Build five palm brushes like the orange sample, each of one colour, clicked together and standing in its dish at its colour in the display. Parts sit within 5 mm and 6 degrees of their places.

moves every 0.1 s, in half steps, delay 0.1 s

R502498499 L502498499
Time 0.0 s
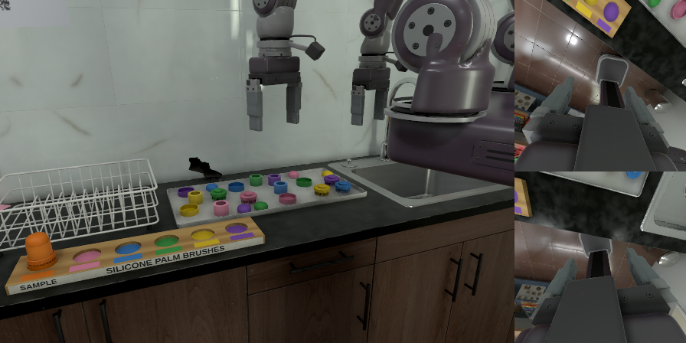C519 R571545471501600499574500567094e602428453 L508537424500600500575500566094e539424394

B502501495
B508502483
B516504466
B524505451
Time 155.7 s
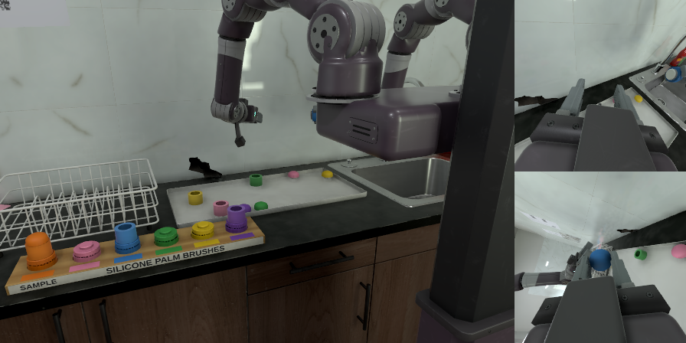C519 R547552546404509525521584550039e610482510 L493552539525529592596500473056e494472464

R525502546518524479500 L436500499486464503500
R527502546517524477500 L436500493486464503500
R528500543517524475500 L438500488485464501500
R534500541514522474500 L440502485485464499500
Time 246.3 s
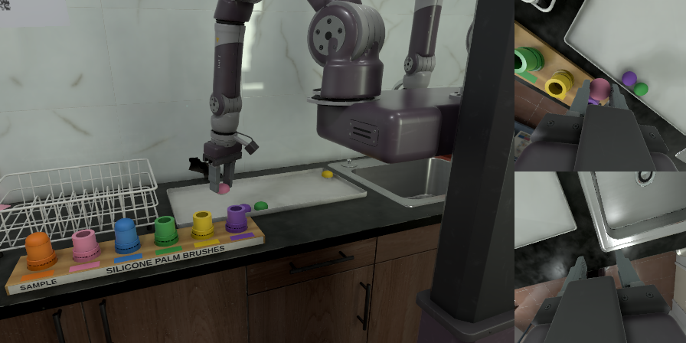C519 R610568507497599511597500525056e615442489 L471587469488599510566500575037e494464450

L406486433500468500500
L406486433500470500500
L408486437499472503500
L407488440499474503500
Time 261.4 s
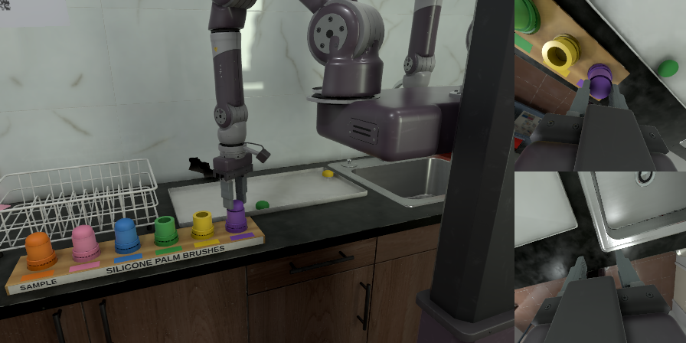C519 R610569507497599512597500525056e615442489 L484595455500600500565500576037e489467451

L501516497
L501522497
L501526497
hold
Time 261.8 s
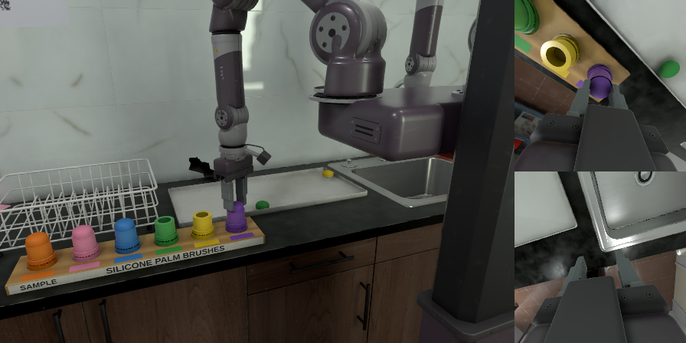C519 R611569507497599512597500525056e615443489 L484595455499600500565500576037e488468451

L501524497
hold
hold
L501512497
L501502497
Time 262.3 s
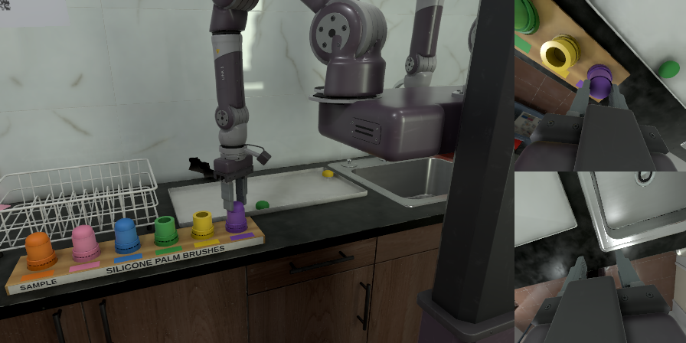C519 R611569507497599512597500525056e615443489 L484595456499600500565500576037e489468451

L501502497
L501502497499500498517
Re499500498 L501502497500500500500e492502507
hold
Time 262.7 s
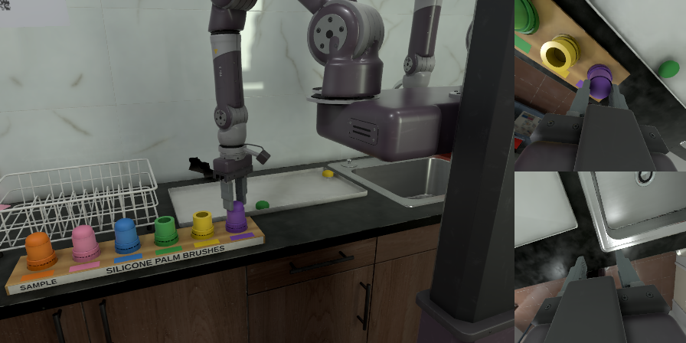C519 R610569507497599512597500525056e615443489 L484595456500600500565500576045e489468451

hold
L502494499
L502478499
L506462504500502500500
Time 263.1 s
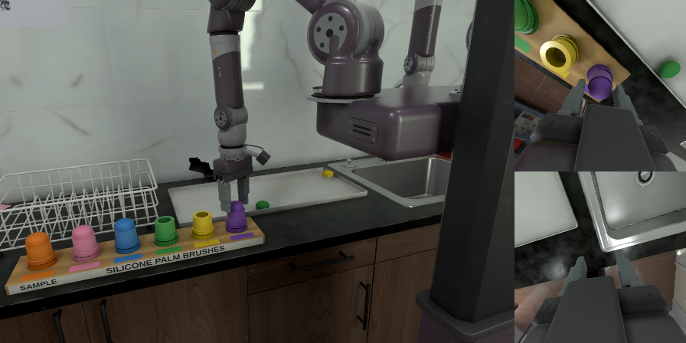C519 R610569507497599512597500525056e615442488 L484594455500600500565500576054e488466451

L518462534500514500500
L531472565500526500500
L541494581500532500500
L544514588500534500500
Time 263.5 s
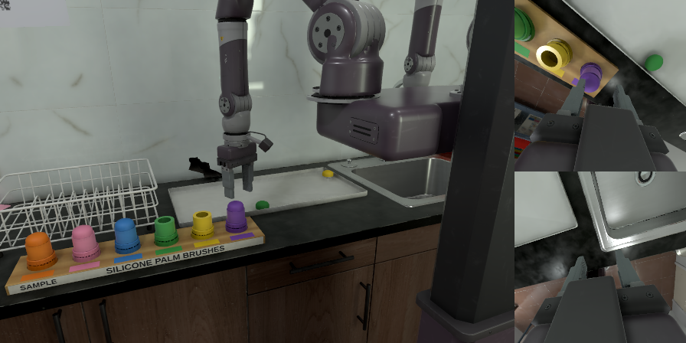C519 R610569507497599512597500525056e615443489 L489588465500600500575500567054e497461459

L544528588500532500500
L543536585500528500500
L537542574502522499500
L529544558502518499500
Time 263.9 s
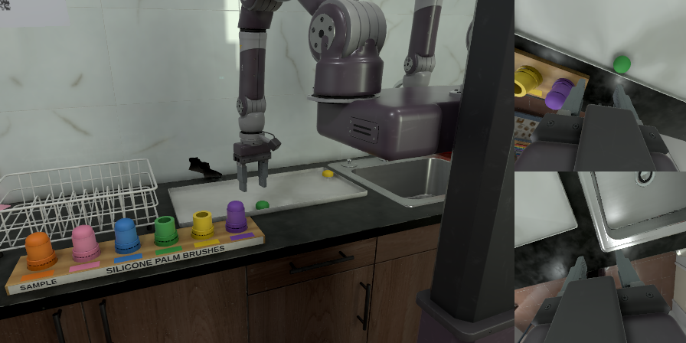C519 R610569507497599512597500525056e615442489 L497593482500600499587501550054e505468468

L518536534502510499500
L508526512502504499500
L503516501
L499508498
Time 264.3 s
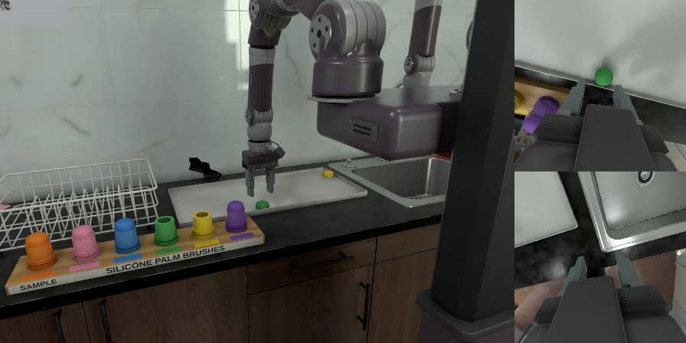C519 R610569507497599512597500525056e615442488 L501602491500600499591500542054e508476474

L499504498
hold
hold
hold
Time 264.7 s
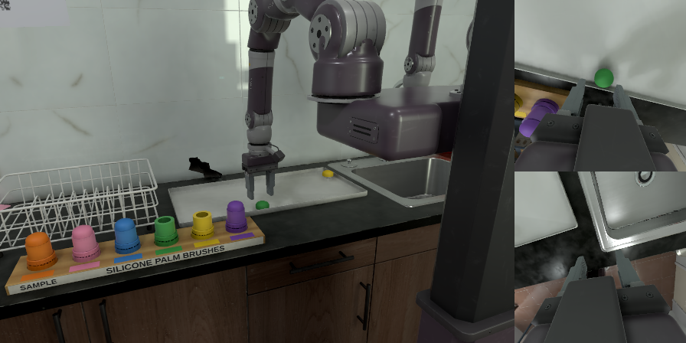C519 R610569507497599512597500525056e615442488 L501603491500600500591500542054e508478474

L506512504500502500500
L510528509500504500500
L509534507500504500500
L505534502
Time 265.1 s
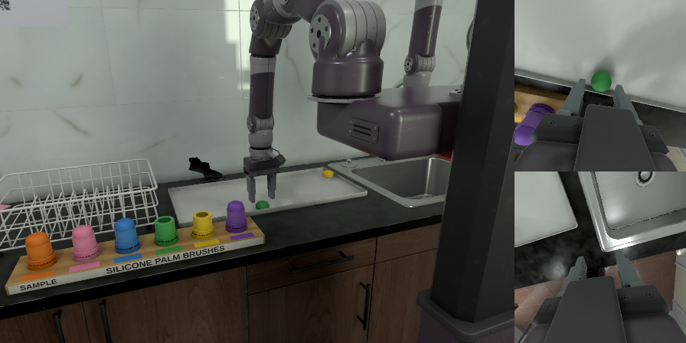C519 R610569507497599512597500525056e615442488 L502607492500600499591500540054e509481475

L501524497
L499510496
L499502498
hold
